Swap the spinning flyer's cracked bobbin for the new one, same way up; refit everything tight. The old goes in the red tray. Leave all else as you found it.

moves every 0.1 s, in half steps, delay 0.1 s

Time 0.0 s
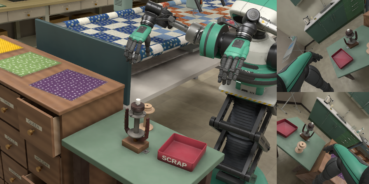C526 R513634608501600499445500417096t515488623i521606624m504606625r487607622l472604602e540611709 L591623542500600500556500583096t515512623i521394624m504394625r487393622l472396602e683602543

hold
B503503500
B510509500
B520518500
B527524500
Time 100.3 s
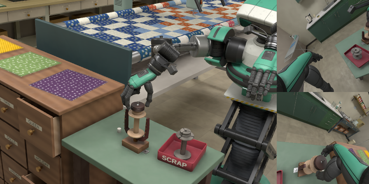C526 R512653534499600500404500473056t514511624i523582625m507583625r490541564l478539559e536626624 L608623514500600500556500583096t515512623i521394624m504394625r487393622l472396602e700606522

Rm500499500r500500502l500500501
Rr500500502
Rt501500500
R502494500t501503500i500497500m500497500
R502478500t501509500i500491500m500491500
R500464502t500512500i500488500m500488500
R497460505500498500500t500511500i500488500m500489500
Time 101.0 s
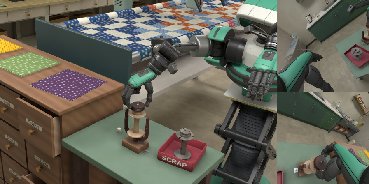C526 R512651534499600500404499473045t515516624i523577625m506577625r490541566l479539560e536625624 L608623513500600500556500583096t515512623i521394624m504394625r487393622l472396602e700606522

R490468514500494500500t500505499i500498500m500498499
R475486537500484500500t502519495i499492498m500492497r500500498l500500498
R459508561500474500500t500501500i500498500m500498500r500499501l501500500
R449536575500466498500t500508498i500495499m500495499r500499500l500500499e469520606
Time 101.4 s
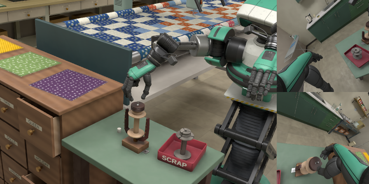C526 R508646539499600500406499466021t516531622i523568624m506568623r490541565l478539559e533625631 L608623513500600500556500583096t515512623i521394624m504394625r487393622l472396602e700606522

R447560577500462498500t501518494i499489498m499489497r500500498l500500498
R454584568502460500500t500500501i500500501m500499500r500501500l500500501
R463596554500460500500t501508498i500496499m500496499r500501499l500500499
R473606540500460500500t499484505i501508502m500508503r500500502l500500502
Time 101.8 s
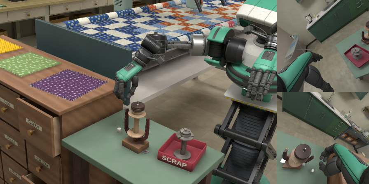C526 R499659553499600501418500443007t516540621i523562624m506561623r490541564l479539558e530631652 L608623514500600500556500583096t515512623i521394624m504394625r487393622l472396602e700606522

R479608530500462500500
R487600519500466500500
R492584512500472498500m500502501
R497558505500480498500
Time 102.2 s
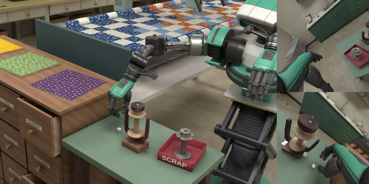C526 R495680558499600500435500424025t515527624i523568625m506568625r490540566l478539560e531637660 L608623514500600500556500583096t515512623i521394624m504394625r487393622l472396602e700606522

R498536502500490500500
R500516502
R500506502
hold
